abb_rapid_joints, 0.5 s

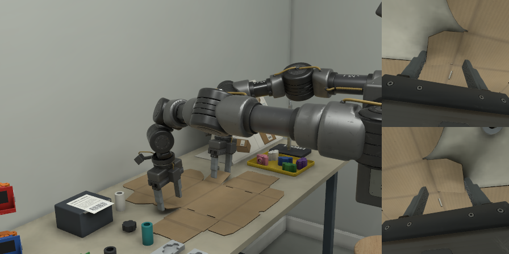R joints 92 1 -115 40 -69 26 -45, 678 -120 33, 1 14 -99, -3 -99 -14, 73. L joints 93 3 -120 38 -67 31 -51, 685 157 34, 0 -14 -99, -3 -99 14, 73. Torso joints 671. Base. Camera -123 1111 607, 58 -77 -27, -80 -60 -3
T_ROB_R: MoveAbsJ [92.1,1.4,-115.2,39.6,-68.8,26.3,-45.1], vmax, fine, tool0;
T_ROB_R: g_MoveTo 73.4;
T_ROB_L: MoveAbsJ [92.9,3.5,-119.9,38.2,-67.2,31.3,-51.1], vmax, fine, tool0;
T_ROB_L: g_MoveTo 73.3;
Set_torso [670.8];
Set_base [0.0,0.0,0.0];

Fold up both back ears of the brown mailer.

T_ROB_R: MoveAbsJ [93.3,7.7,-106.8,47.2,-65.0,27.8,-42.6], vmax, fine, tool0;
T_ROB_R: g_MoveTo 39.7;
T_ROB_L: MoveAbsJ [93.7,8.4,-109.5,42.5,-67.1,32.5,-51.5], vmax, fine, tool0;
T_ROB_L: g_MoveTo 39.7;
Set_torso [674.5];
Set_base [-0.2,0.0,0.0];
